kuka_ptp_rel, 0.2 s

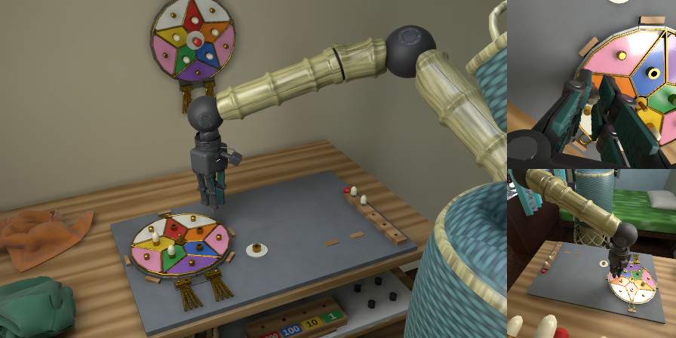R joints 118 11 60 84 -58 -72 44, 786 102 899, -2 0 -100, -28 96 1, 12. Torso joints 487. Camera -221 667 1626, 72 -49 -49, -58 -81 -3

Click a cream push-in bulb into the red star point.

PTP_REL {A1 -1.91, A2 -4.59, A3 0.68, A4 -7.04, A5 0.97, A6 -1.58, A7 -1.56}
GRIP(0.0)
SET_torso({t1 -1.6})
